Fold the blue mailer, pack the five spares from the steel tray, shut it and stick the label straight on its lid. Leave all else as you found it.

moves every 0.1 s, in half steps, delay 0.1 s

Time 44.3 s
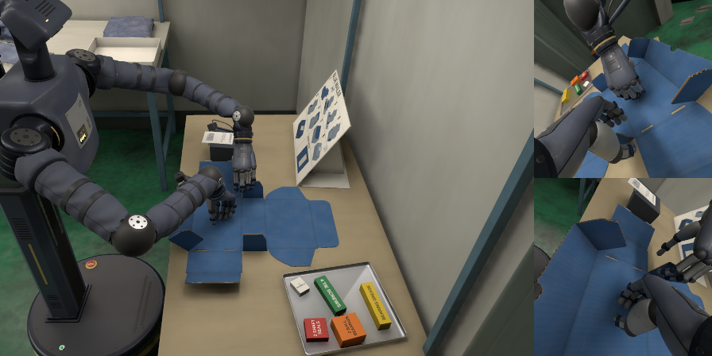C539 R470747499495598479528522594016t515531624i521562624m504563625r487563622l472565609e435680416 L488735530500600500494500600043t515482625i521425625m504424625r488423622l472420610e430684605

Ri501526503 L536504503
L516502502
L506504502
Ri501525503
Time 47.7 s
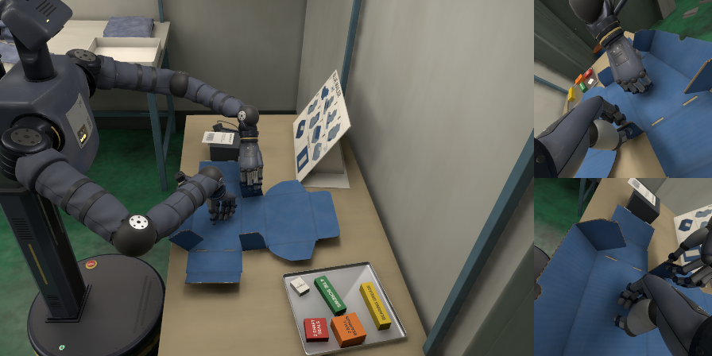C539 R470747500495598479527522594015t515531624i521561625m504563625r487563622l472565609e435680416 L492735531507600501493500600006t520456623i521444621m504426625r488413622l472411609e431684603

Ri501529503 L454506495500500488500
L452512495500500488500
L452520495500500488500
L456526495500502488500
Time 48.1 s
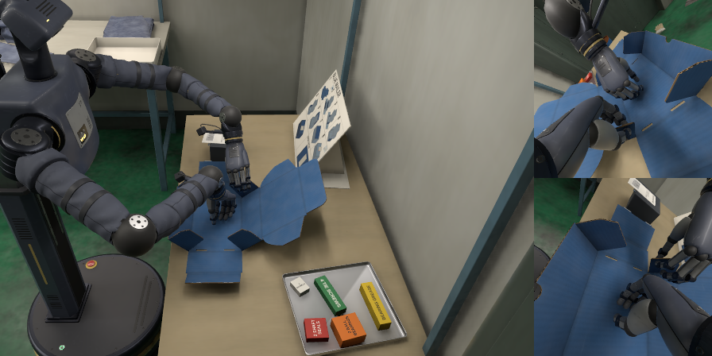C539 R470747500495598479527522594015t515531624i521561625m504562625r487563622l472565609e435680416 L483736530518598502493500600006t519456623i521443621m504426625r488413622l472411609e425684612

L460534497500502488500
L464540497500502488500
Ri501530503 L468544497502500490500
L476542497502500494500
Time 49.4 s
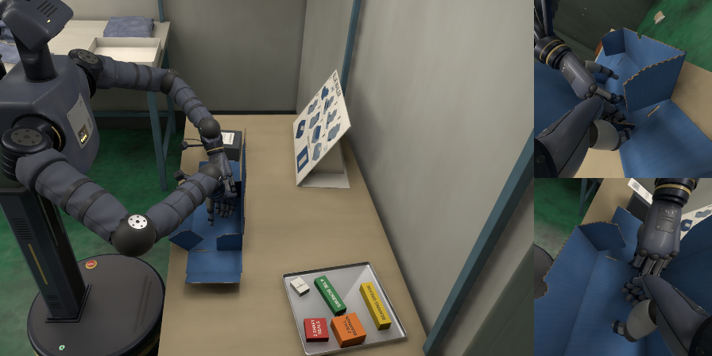C539 R469744498494598479526522594058t515519624i522600624m503584627r487575622l472577609e435679415 L474745529531595501493501600006t518455623i521443621m504426625r488413622l472411609e417690619

R492416428524472497500i499481502m501491498
R488414412528468495500i499473503m500488499
R482430400524468497500i500476502m500492499
R472454397514472500500
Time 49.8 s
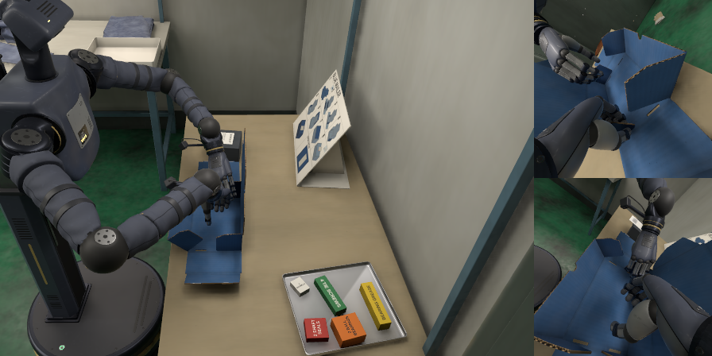C539 R467728483500600496507504600049t515517624i521583625m504579626r487577622l472579609e425674399 L474745529531595502493501600006t519455623i521443621m504426625r488413622l472411609e417690619

R464496421506480500500
R461532451502490500500
R463550475500496502500
R470548489e482504490
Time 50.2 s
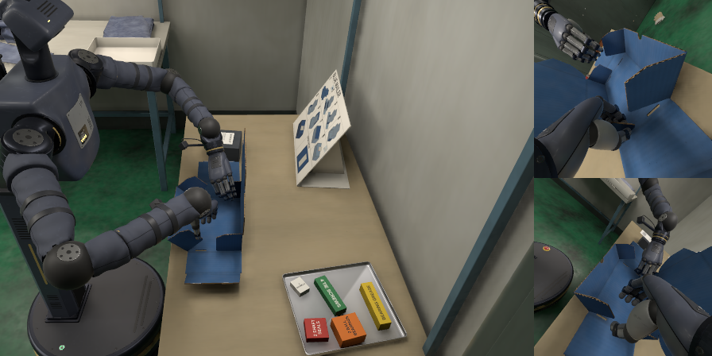C539 R460729468501600500495500600044t515517624i521576626m504577625r487577622l472579609e411672388 L474745529531595501493501600006t519455623i521443621m504426625r488413622l472411609e417690619

R482532498
hold
hold
hold
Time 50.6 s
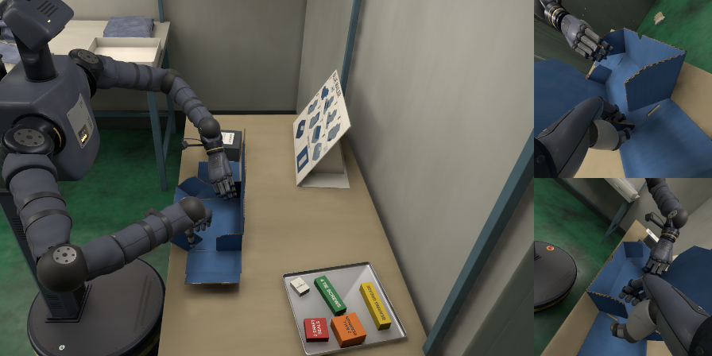C539 R457734468500600500495500600044t515517624i521576626m504577625r487577622l472579609e409673386 L474745529531595501493501600006t519455623i521443621m504426625r488413622l472411609e417690619

Rt507513501i500492501m500497500r500510500l503500501
Rt506519500i501485497
Rt505520499i501485497m500498500l502501501
Rt503519497i500485496l500503500
Rt502512498i499486495l499505500
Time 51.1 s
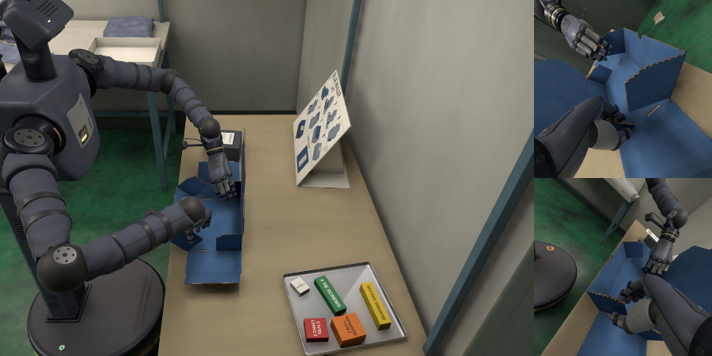C539 R457734468500600500495500600019t520534624i522563624m504574625r487586622l475580610e409673386 L474745529531595501493501600006t519455623i521443621m504426625r488413622l472411609e417690619

Ri498487494l499505500
Rt501508497i498487493l499505499
Rt501512495i498487493l499504499
Rt501514494i499487493
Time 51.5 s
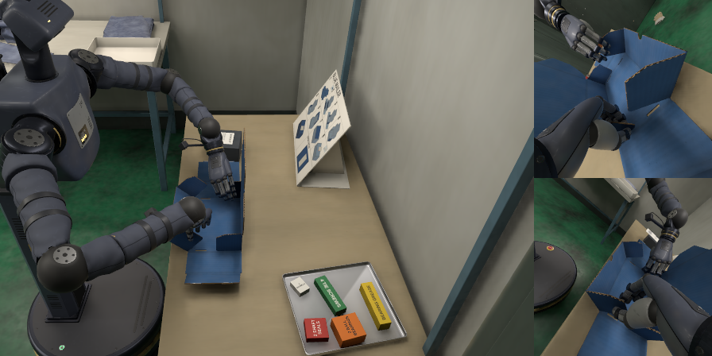C539 R457734468500600500495500600008t522541624i521554621m504574625r487587622l473587610e409673386 L474745529531595501493501600006t519455623i521443621m504426625r488413622l472411609e417690619

Rt502517493l499505499
Rt503519492
Rt502521490l499502499
hold
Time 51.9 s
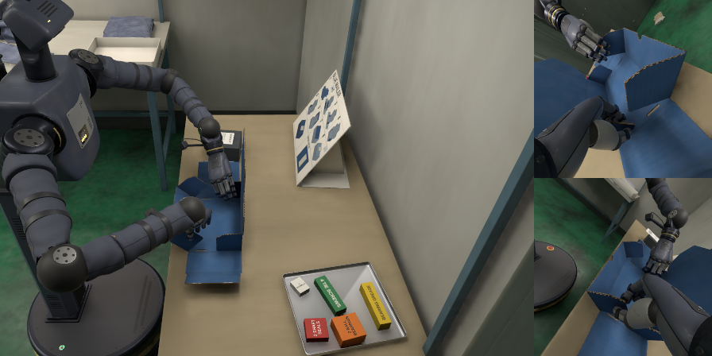C539 R457734468500600500495500600007t521542623i520555621m504574625r487587622l473590609e409673386 L474745529531595501493501600006t519455623i521443621m504426625r488413622l472411609e417690619

hold
hold
R502500502
hold
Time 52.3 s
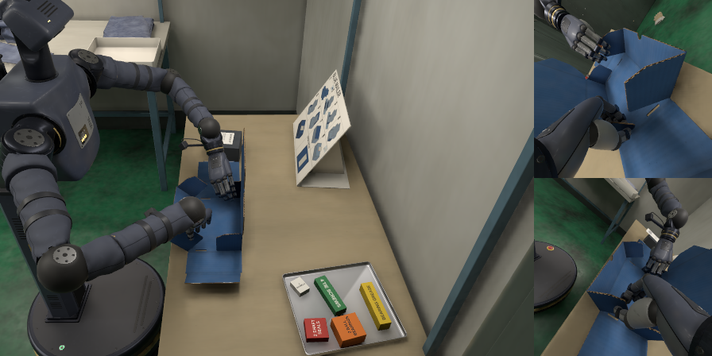C539 R457734468500600500495500600006t521543623i520556621m504574625r487587622l472590609e409673386 L474745529531595501493501600006t519455623i521443621m504426625r488413622l472411609e417690619

hold
hold
R520508500
R538516501
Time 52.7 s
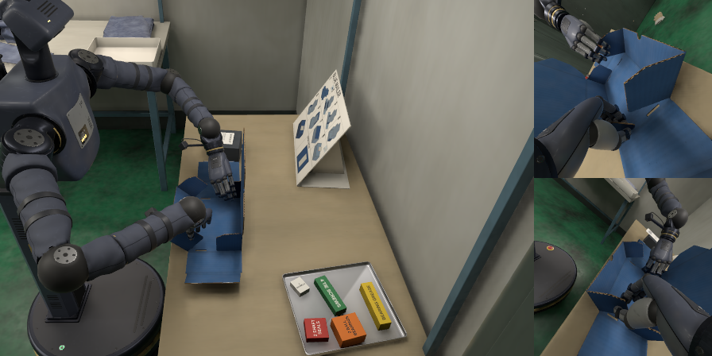C539 R457734468500600500495500600006t521543623i520556621m504574625r487587622l472590609e409673386 L474745529531595501493501600006t519455623i521443621m504426625r488413622l472411609e417690619

R544524501
R542530501
R538538503
R532540503 L500508500502500500500
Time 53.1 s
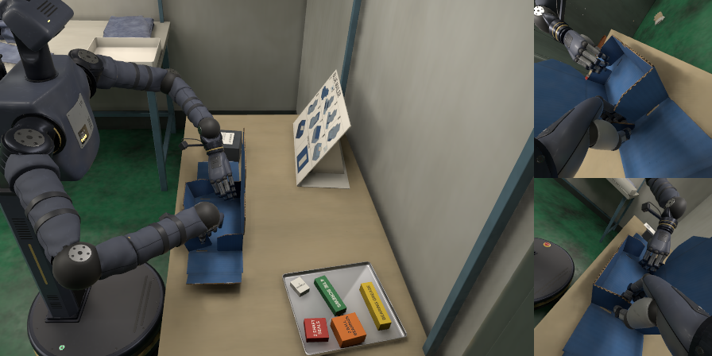C539 R466739468500600500495500600006t521544623i520556621m504574625r487587622l472590609e414676390 L474745529531595501493501600006t519455623i521443621m504426625r488413622l472411609e417690619

R520532500 L500508500502500492500
R510520500 L498510498502500480500
Rt501503500 L498510496503502466500
R504512500t501505499 L500512492503502458500
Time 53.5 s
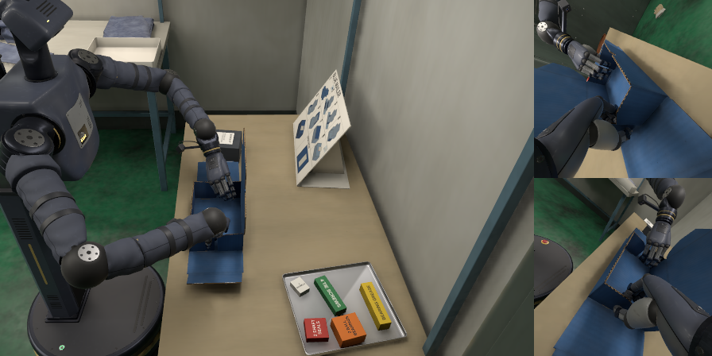C539 R469743468500600500495500600006t522544622i520556621m504574625r487587622l472590609e416679393 L474745529542591502493500600006t519455623i521443621m504426625r488413622l472411609e416691619

Rt501509497 L500510490503502456500
Rt501514494 L498510490503500458500
Rt500516493 L498510488503500460500
Rt502517492 L498510488503500464500
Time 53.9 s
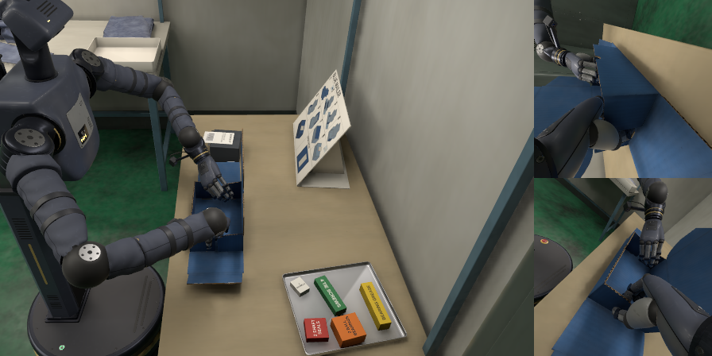C539 R469743469500600500495500600008t522541624i520553620m504574625r487587622l472590609e417679393 L474745527568574504494501600006t520455623i521443621m504426625r488413622l472411609e409699620

L498510490503500470500
L498510492503500478500t503497499
L498512496502500486500t504495498
Lt504493496
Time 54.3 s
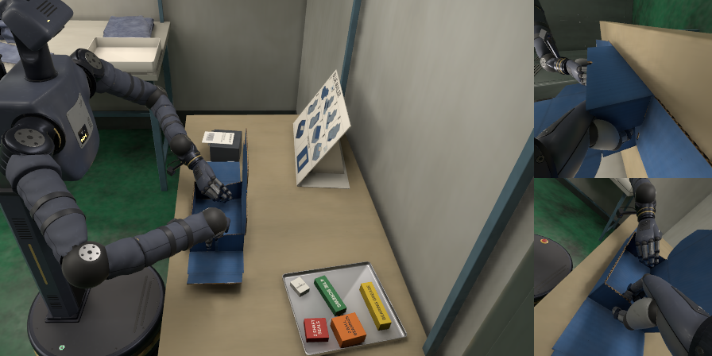C539 R469743469500600500495500600008t522541623i520553620m504574625r487587622l472590609e417679393 L475744525580560504494501600008t522458624i521444621m504426625r488413622l472411609e402707619

L498516500502500496500t504490495
Lt502486494
Rt503512495i500491496 Lt502481492
Rt501504499i500497499
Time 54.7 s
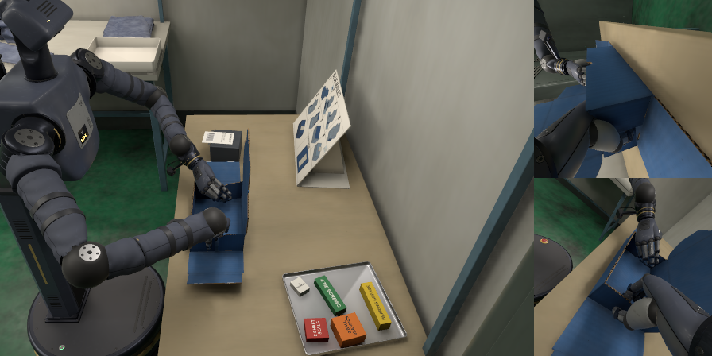C539 R469743469500600500495500600008t522541623i520553620m504574625r487587622l472590609e417679393 L475744525580560504495500600008t522459623i521446621m504426625r488413622l472411609e402707618

Rt500499500i500501500m500501500r500501500l500501500
Rt500498500i500502500m500503500r500503500
Rt500497500i500503500m500504500r500504500l500502500
Rt500496500i500504501m500505500r500505500l500504498
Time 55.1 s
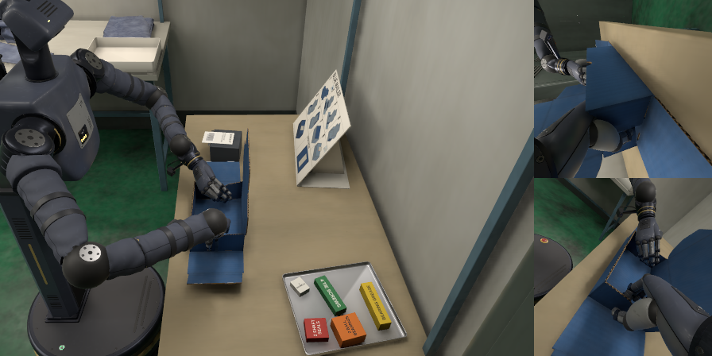C539 R470744468500600500495500600012t523538624i520555620m504576625r487589622l472591609e417679394 L475744525580560504494500600007t522458623i521445621m504426625r488413622l472411609e402707618

Rt496480501i500517504m500511500r500511500l500509496
Rt495477501i501521505m500511500r500511500l500507497
Rt494481500i501517503m500506500r500506499
Ri501509501m500499500r500499499l501500500
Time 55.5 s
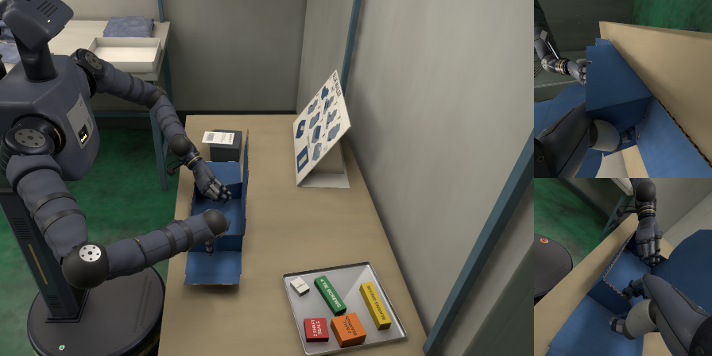C539 R470744468500600500495500600047t519519625i520574625m504587625r487601622l472598606e417679393 L475744525580560504494500600007t522458623i521445621m504426625r488413622l472411609e402707618

Rm500495500r500495500l500497501
Rt499498500i500502500m500494500r500494500l500496502
R500498500t499499500r500494500l500495502
R498486500i500501500r500494500l500495502
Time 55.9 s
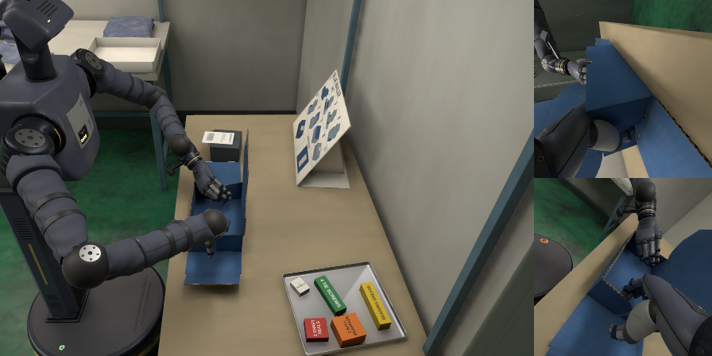C539 R469744468500600500495500600054t516513624i521580625m504582625r487595622l472595607e417679393 L475744525580560504495500600007t522458623i521445621m504426625r488413622l472411609e402707618

R496472500r500494500l500494502
R492446500r500494500l500495501
R488424498r500494500l500495500e490464482
R490422480504500496500r500494500l500498500
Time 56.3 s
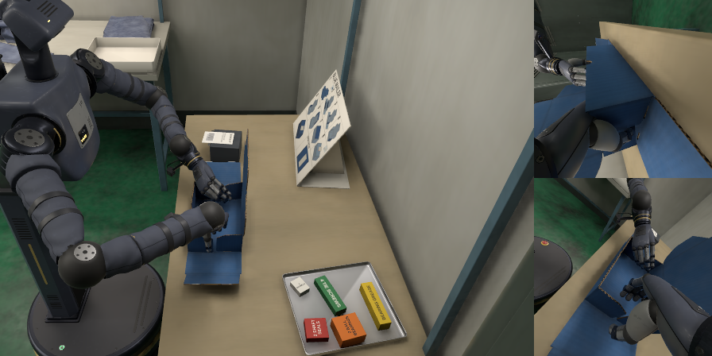C539 R468736468500600500495500600053t515512624i521581625m504581625r487587621l472587609e416677392 L475744525580560504495500600007t522458623i521445621m504426625r488413622l472411609e402707618

R501436456510500490500l500497500
R520468420520502484500
R537500391526502479500
R543522377529504477500
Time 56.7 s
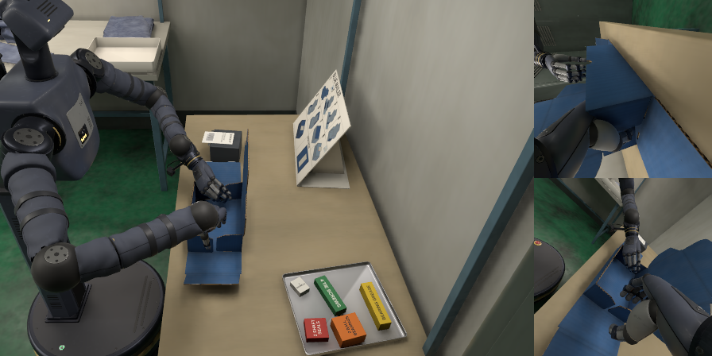C539 R470725456510599510495490599053t515512624i521581625m504581625r487582621l472584609e407671385 L475744525580560504495500600007t522458623i521445621m504426625r488413622l472411609e402707618

R541532383529504477500
R530546413522502483500e478514493 L498516502
R517556448514502490500
R507540478
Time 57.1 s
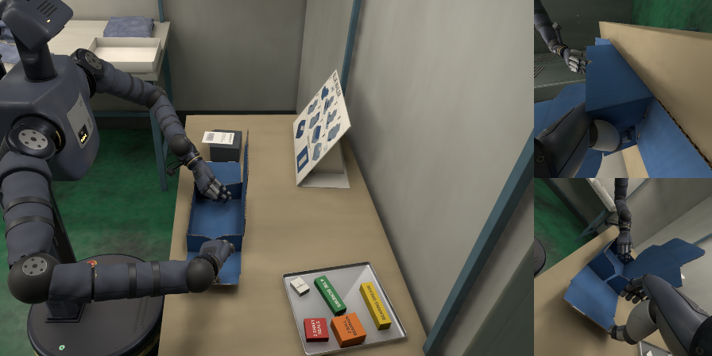C539 R478732436524593528495472596054t515512624i521581625m504581625r487582621l472583609e398674381 L475744525580560504495500600007t522458623i521445621m504426625r488413622l472411609e402707618

R502516494
hold
hold
hold
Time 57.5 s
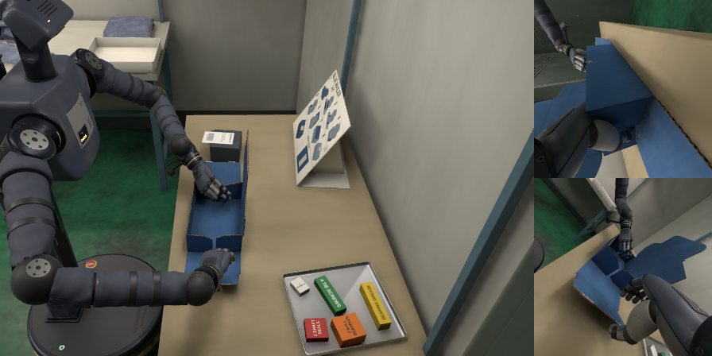C539 R478736434525592529495471596054t515512624i521581625m504581625r487582621l472583609e398676381 L475744525580560504495500600007t522458623i521445621m504426625r488413622l472411609e402707618

R498532500502502500500
R494556504504504500500
R493550526506502502500
R497518548508500500500
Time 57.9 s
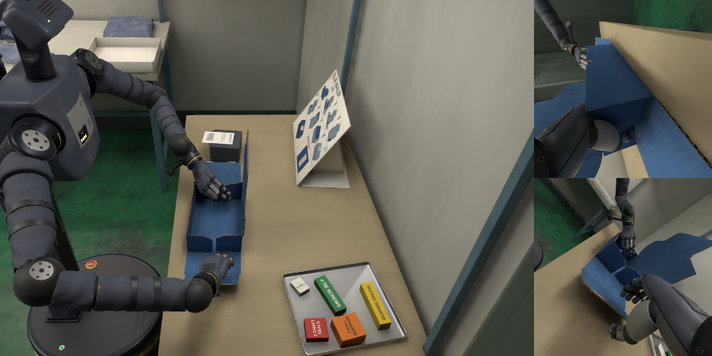C539 R477743435525592531497469595054t515512624i521581625m504581625r487582621l472583609e398678382 L475744525580560504495500600007t522458623i521445621m504426625r488413622l472411609e402707618

R499482552516500500500
R499450538524502501500
R499430530528500501500
R499424532528500501500
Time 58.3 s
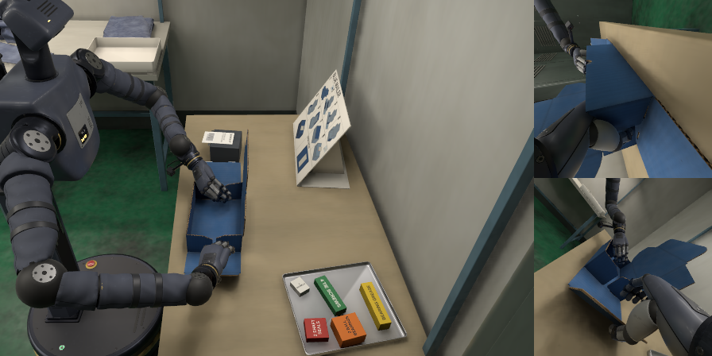C539 R477737445525587543497457590054t515512624i521581625m504581625r487582621l472583609e398681383 L475744525580560504495500600007t522458623i521445621m504426625r488413622l472411609e402707618

R501424542530500501500e492508500
R501428552530500501500e494528508
R499440564530498503500t499503500e496546516
R498452572530500503500e497560524
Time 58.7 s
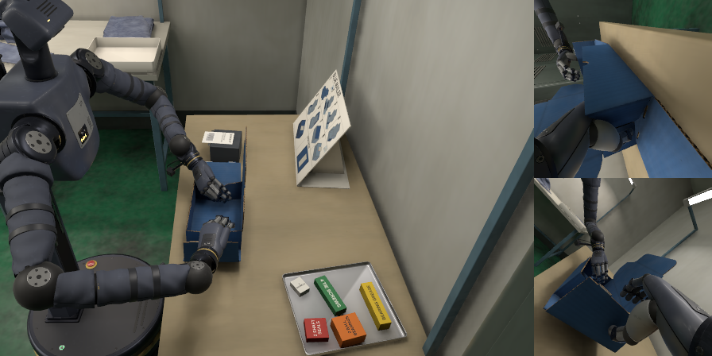C539 R477721455524576560497439579056t515510624i521581625m504581625r487582621l472583609e396683383 L475744525580559504495500600007t522458623i521445621m504426625r488413622l472411609e402707618

R498470582532500501500t500504500e497576536
R498486586532500501500e501590552
R498504584530500501500e499594562
R498522578526500501500t501502500e496590568
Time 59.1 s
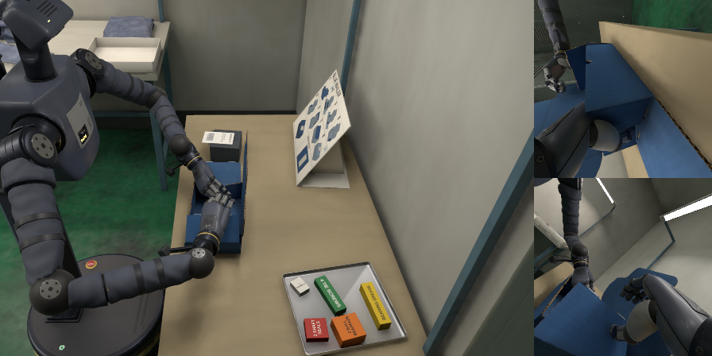C539 R476714473523561576498422563053t514513624i521581625m504581625r487582621l472583609e396698390 L475744525580560504494500600007t522458623i521445621m504426625r488413622l472411609e402708618

R499544562518500500500
R501552544
R502514510
R503466478498500500500t501498501e496490488
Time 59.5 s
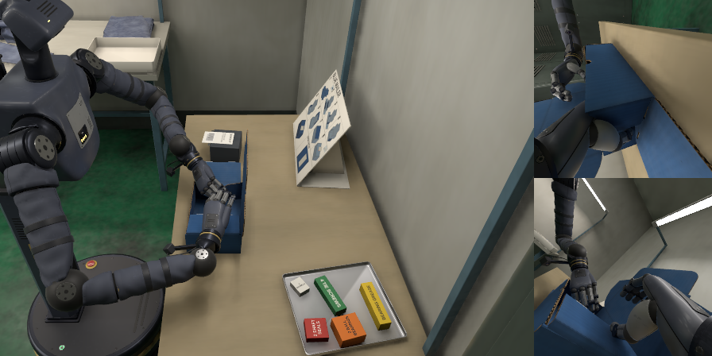C539 R476722484523552582498416554050t515516624i521581625m504581625r487582621l472583609e396713402 L475744525580560505494500600007t522458623i521445621m504426625r488413622l472411609e402708618

R503448442492500500500t501497501e491474470
R502456416486500500500t501496500
R504472394482500500500t501496500
R507488382480500500500t501496500
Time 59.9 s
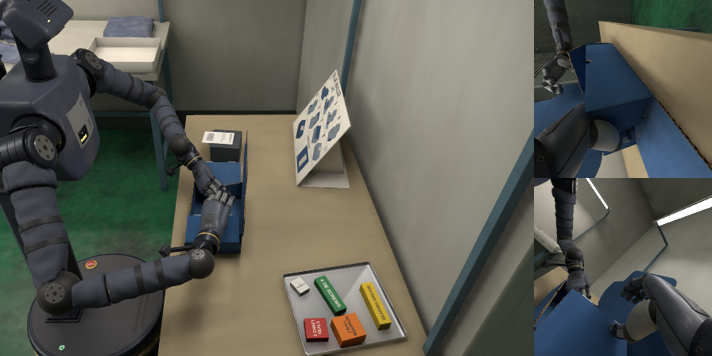C539 R476712470524558578498420560052t515514625i521581625m504581625r487582621l472583609e394708397 L475744525580560505494500600007t522458623i521445621m504426625r488413622l472411609e402708618

R507508378482500500500t500497500e491454462
R507522382484500500500t499500500e495462472
R504526404488500502500e498476484
R504522432492500502500e502486494
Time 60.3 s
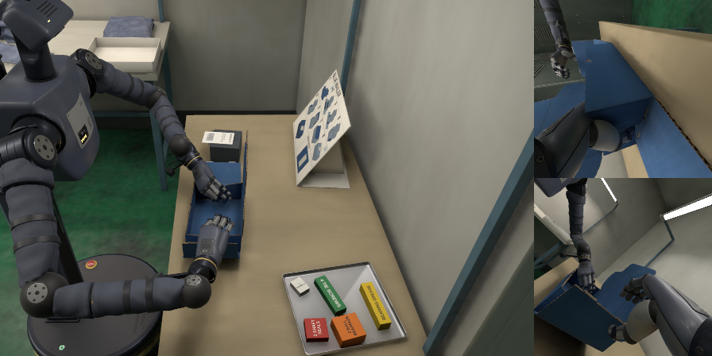C539 R477715445524567570498428570055t515511625i521581625m504581625r487582621l472583609e392698389 L475744525580560505494500600007t522458623i521445621m504426625r488413622l472411609e402708618

R503514464t500501500
hold
R502500500498500500500
hold
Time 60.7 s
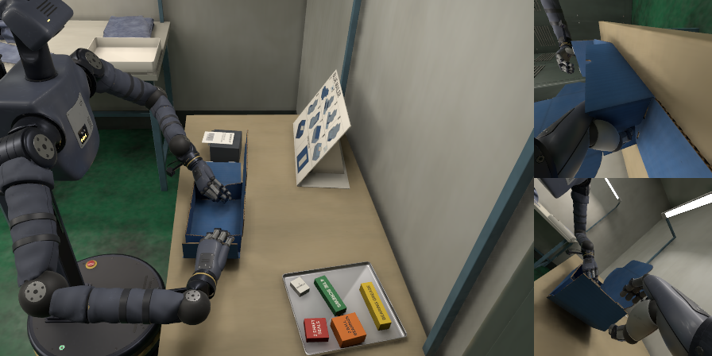C539 R477717438524569568498430571054t515512625i521581625m504581625r487582621l472583609e392697388 L475744525580560505494500600007t522458623i521445621m504426625r488413622l472411609e402708618

R500504498
R498518484
R497538472
R496568484
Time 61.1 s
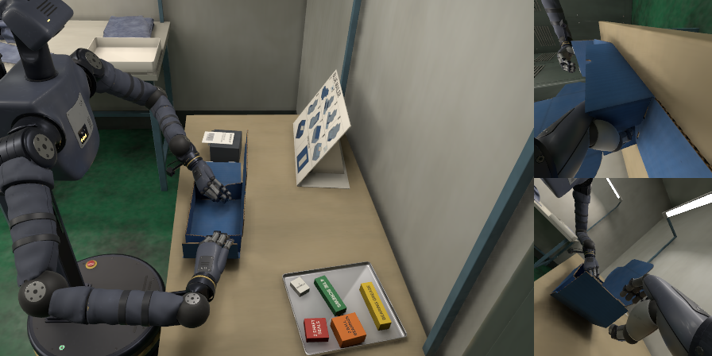C539 R477719435524570568498431572054t515512625i521581625m504581625r487582621l472583609e392697388 L475744525580560505494500600007t522458623i521445621m504426625r488413622l472411609e402708618

R500586512502500500500
R501568544504500500500e501534524
R500532566504500500500e496524516
R498504574508500500500e494520512
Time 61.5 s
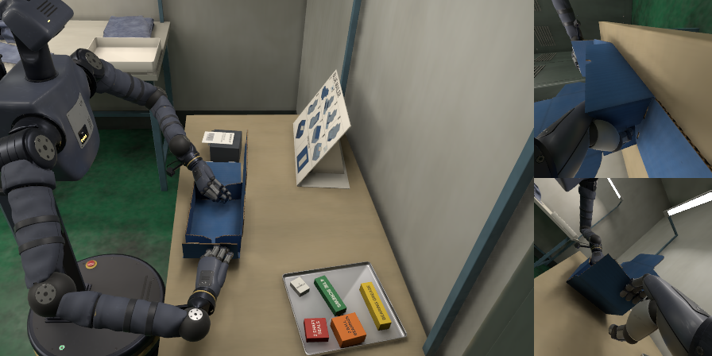C539 R476734440524568569498429570054t515512625i521581625m504581625r487582621l472583609e393703392 L475744525580560504494500600007t522458623i521445621m504426625r488413622l472411609e402708618

R496494574510500500500
R498488574510500500500
R500486574510500500500
R500486574i501501501
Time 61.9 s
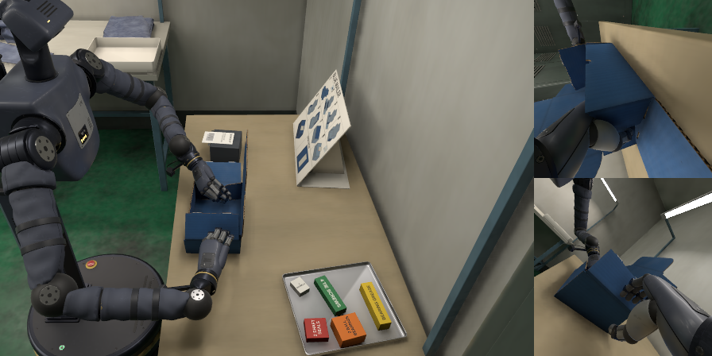C539 R476732456524563574498424565054t515512625i521580625m504581625r487582621l472583609e392708395 L475744525580560505494500600007t522458623i521445621m504426625r488413622l472411609e402708618

R498486572498502500500
R499492560484502500500e506490494
R499502544470500499500i500501500e514472482
R501508528462500499500
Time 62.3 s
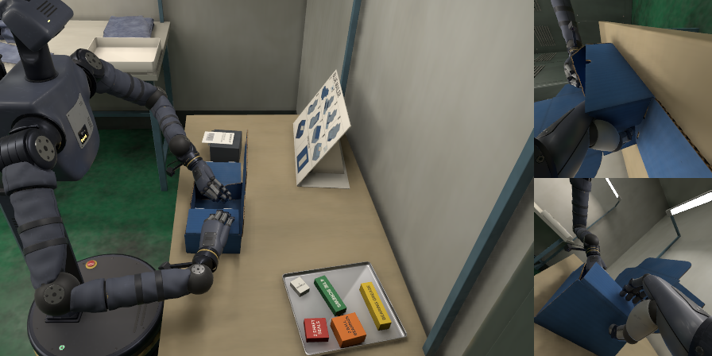C539 R476730470524568570499429570054t515512625i521582626m504581625r487582621l472583609e393709397 L475744525580560505494500600007t522458623i521445621m504426625r488413622l472411609e402708618

R500512518458500499500
R500512514464500499500
R502510510476500499500i500499500
R502508506488500500500i500500499r500497500l500498500
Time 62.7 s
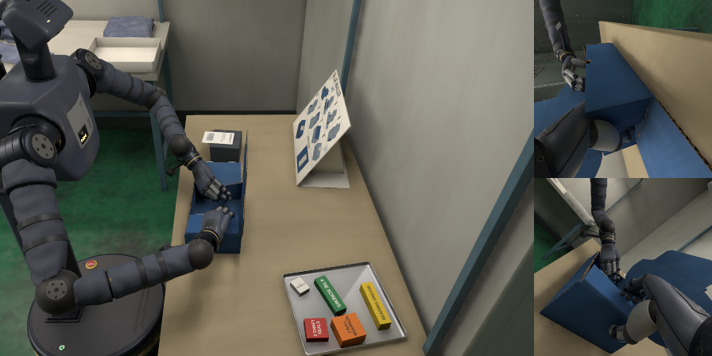C539 R475732472525584549498450587056t514511625i521582626m504581625r487582621l472583609e397702393 L475744525580559505494500600007t522458623i521445621m504426625r488413622l472411609e402708618

Rt501506500i500498500m500498500r500494500l500495500
Rt501508500i500497500
R500504502500500500500t501508499
Rl500499500
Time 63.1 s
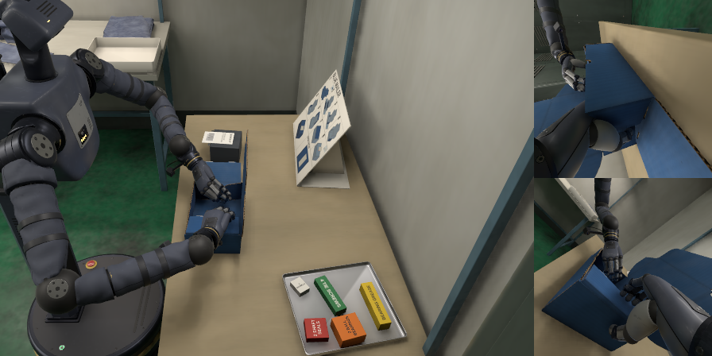C539 R476733472525585546498453588053t515512625i521582625m504579625r487577622l472579609e398700393 L475744525580559505494500600007t522458623i521445621m504426625r488413622l472411609e402708618

R502502504t501504500i500498500
Rt501503500
R500504504498500500500t501505500i500497500
R500514506484500500500t501508500m500499500
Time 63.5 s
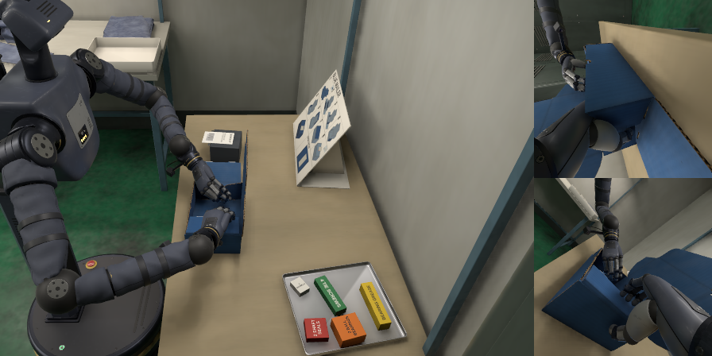C539 R476733472525585545498453588053t515512624i521581625m504579625r487576622l472578609e398700393 L475744525580559505494500600007t522458623i521445621m504426625r488413622l472411609e402708618

R502524508472498501500
R502528506470498501500
R500528506474500499500
R500526504478500499500t501504500
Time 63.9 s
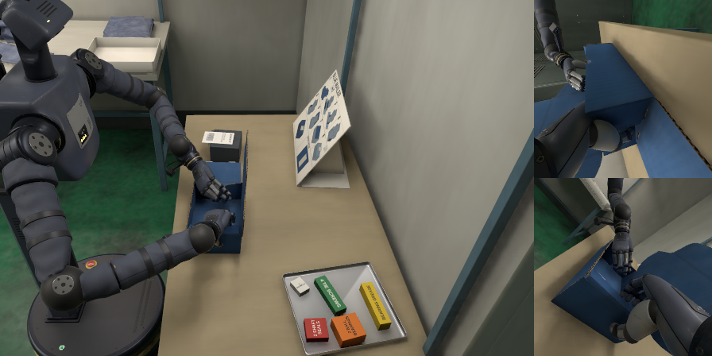C539 R476737472525592529497471596049t514515624i521579625m504578625r487576622l472578609e401698392 L475744525580559505494500600007t522458623i521445621m504426625r488413622l472411609e402708618

R500522502482500500500i500499500
R500520500484500502500t501507499i500495499m500497499r500496500l500496500
R502518498484500502500m500496499
R502516498486500500500t501507499i500495500m500496500r500496500l500496500
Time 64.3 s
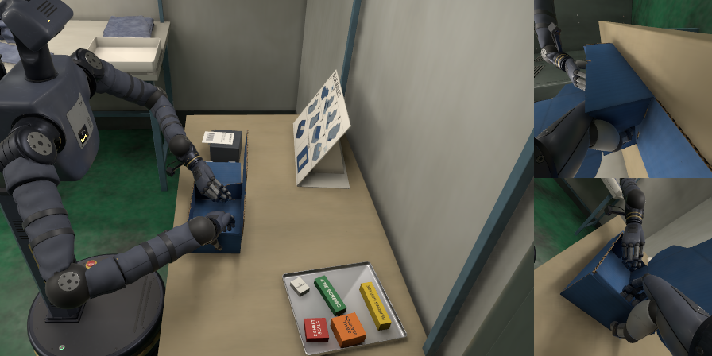C539 R475741472525595516498484599043t514518624i521577625m504577625r487574622l472576609e404696393 L475744525580560505494500600007t522458623i521445621m504426625r488413622l472411609e402708618

R502514498486500500500t501507499i500496500m500497500e510492502
R502514498488500500500t501508499i500495500m500497500r500498500l500498500e510492502
R502514498490500500500t501509499i500495500m500497500r500497500l500497500
R500512498492500498500t501509499i500494500m500496500
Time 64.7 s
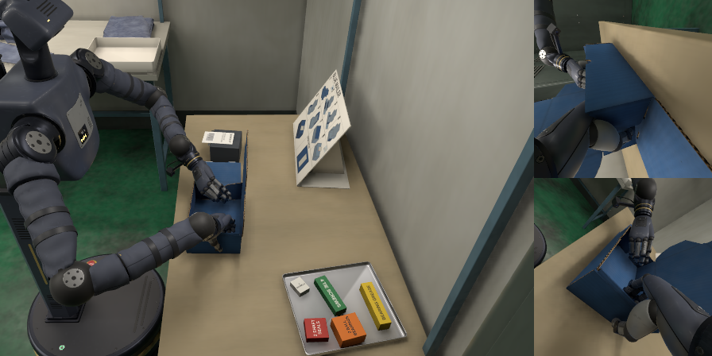C539 R476744471526596507498493600034t515523623i521572625m504572625r487571621l472573609e406695394 L475744525580559505494500600007t522458623i521445621m504426625r488413622l472411609e402708618

R500508496494500498500t501510498i500494499m500496499r500497500l500497500
R500510496496500498500t501511498i500493499m500496499r500497500l500497500
R500510496496500498500t501512497i500492498m500495499r500497500
R500508494i500491498l500498500
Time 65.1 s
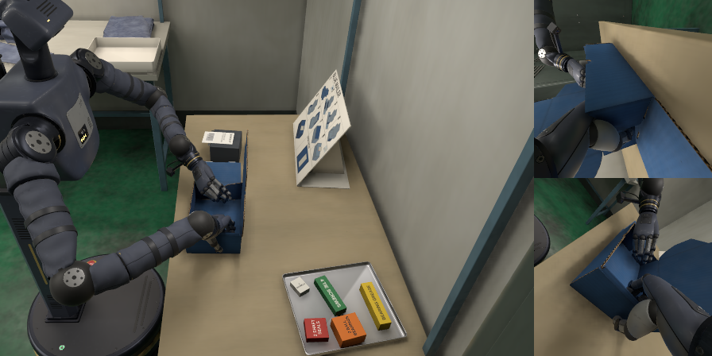C539 R476744470528596503498497600027t514528623i521570625m504569624r487567621l472569609e406695394 L475744525580560505494500600007t522458623i521445621m504426625r488413622l472411609e402708618

R500506494500500498500t502512497i500491498m500495499r500498500
R500504494500500496500t502513497i500490498m500494498l500498500
R500502494500500496500t503513497i500489498r500497499
R500502496502500496500t503514497i500488497m500493498r500496499
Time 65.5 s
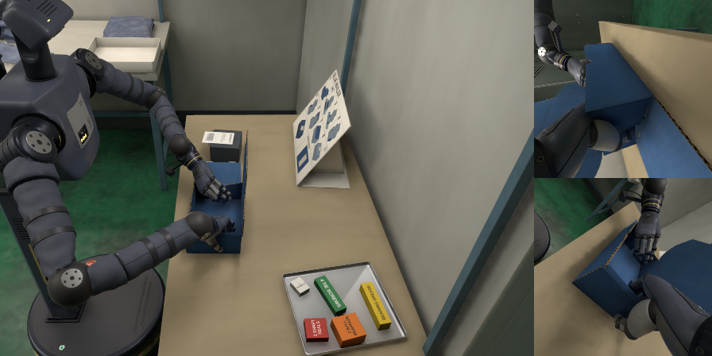C539 R475745469530595503498498600022t514531622i521568625m504568625r487566622l472567609e405694393 L475744525580560505494500600007t522458623i521445621m504426625r488413622l472411609e402708618

R500500496502500496500t503515496i500487497m500493498l501499500
R500500498502500494500t503516496i499486497m501492498r501496499l501498500
R502500498502500492500t503517495i499485496m501492498
R502502500500500486500t503518494i499485495m500491497r500496499l500498500
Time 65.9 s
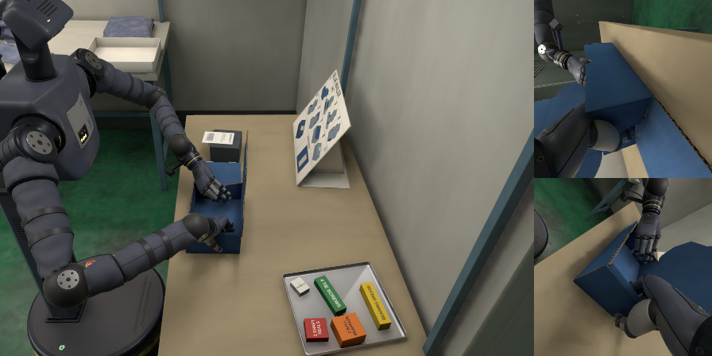C539 R475745469534594504497497600019t515532623i521567625m504566625r488564621l473565609e404694392 L475744525580560505494500600007t522458623i521445621m504426625r488413622l472411609e402708618

R502502500499502478500t503520493i499484495m500490497l500498500
R500504500499502470500
R500504500499500466500t503521492i500484495r501496499
R500504500499500470500t504523492i500484495m500490496l500499500
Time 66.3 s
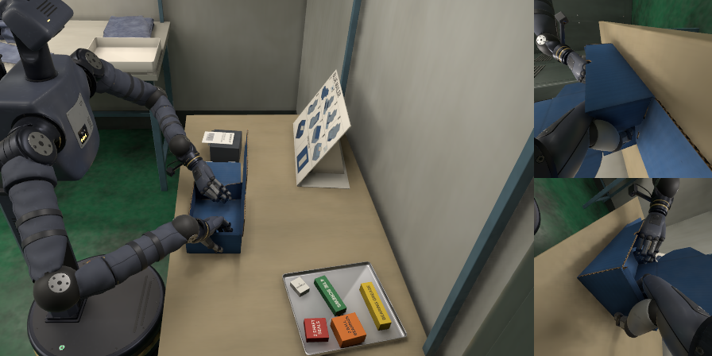C539 R476745469550587502498499600015t514534622i521564625m504564625r487562621l473563609e400694390 L475744525580559505494500600007t522458623i521445621m504426625r488413622l472411609e402708618

R502504500499500476500t504523491i499483494r500496499l500498500
R502502502498500486500t503519493i499486495r500497499 Lt506483492
Rt504520492i499486495r500497499 Lt507483492
Rt504524490i499484494m501491496r500497499 Lt509483492
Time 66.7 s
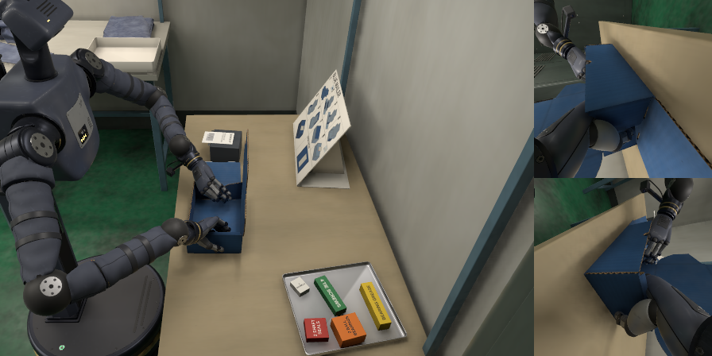C539 R476745469562579501497500600012t514535622i521563624m504562625r488560621l473561609e395695388 L475744525580559505494500600007t523458623i521445621m504426625r488413622l472411609e402708618

Rt504527489i499483494m501490496r500496499 Lt509484492
Rt505528488i499482494m501489496l500499500
Rl500498500
Rm500489495r501496499
